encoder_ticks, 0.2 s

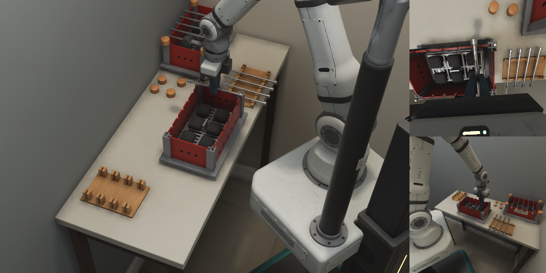R joints -12 21 124 0 34 -21, 471 88 148, 0 0 -100, 54 -84 0, 7. Torso joints 545. Base. Camera -520 819 1271, 56 -39 -73, -57 -82 0
1910,2287,3464,2047,2440,1812,7,545,0,0,2048

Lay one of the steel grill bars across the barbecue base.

1910,2314,3470,2046,2407,1812,0,545,0,0,2048
